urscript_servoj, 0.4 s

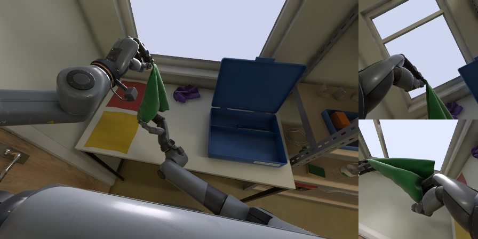R joints 11 2 -65 72 33 43 86, 435 212 1075, 0 85 53, 100 0 0, 22, tips 16 27 124, 25 66 125, 6 66 125, -14 66 121. L joints -58 110 37 144 -21 -43 131, 497 174 1296, 65 -26 -72, -75 -1 -67, 0, tips 17 -38 125, 24 -52 125, 6 -52 125, -13 -48 121. Torso joints 836. Base. Head 10 56. Camera 120 12 1579, 55 10 -83, 17 -99 0
servoj([0.1913, 0.0307, -1.1270, 1.2649, 0.5735, 0.7452, 1.5091]) # right
rq_move(196) # right
set_thumb([0.016, 0.027, 0.124]) # right
set_index([0.025, 0.066, 0.125]) # right
set_middle([0.006, 0.066, 0.125]) # right
set_ring([-0.014, 0.066, 0.121]) # right
servoj([-1.0101, 1.9192, 0.6525, 2.5061, -0.3662, -0.7568, 2.2922]) # left
rq_move(255) # left
set_thumb([0.017, -0.038, 0.125]) # left
set_index([0.024, -0.052, 0.125]) # left
set_middle([0.006, -0.052, 0.125]) # left
set_ring([-0.013, -0.048, 0.121]) # left
set_torso([0.836])
set_base([0.000, 0.000, 0.0000])
set_head([0.1731, 0.9781])

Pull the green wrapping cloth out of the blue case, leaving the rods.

rq_move(217) # right
set_thumb([0.016, 0.034, 0.124]) # right
set_index([0.025, 0.061, 0.125]) # right
set_middle([0.006, 0.061, 0.125]) # right
set_ring([-0.014, 0.062, 0.121]) # right
set_thumb([0.021, -0.068, 0.112]) # left
set_index([0.022, -0.033, 0.117]) # left
set_middle([0.006, -0.042, 0.120]) # left
set_base([0.000, 0.000, -0.0005])
